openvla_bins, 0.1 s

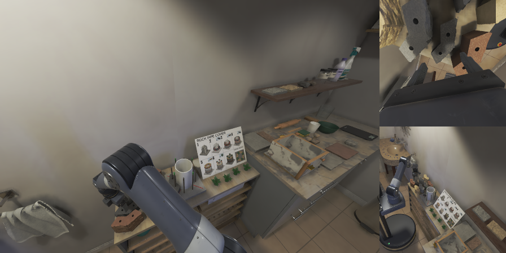R -374 420 682, -1 84 54, 89 25 -37, 85. Base. Camera 829, 0 -84 -54

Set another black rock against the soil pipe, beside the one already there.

128 130 129 128 128 128 197 128 128 128
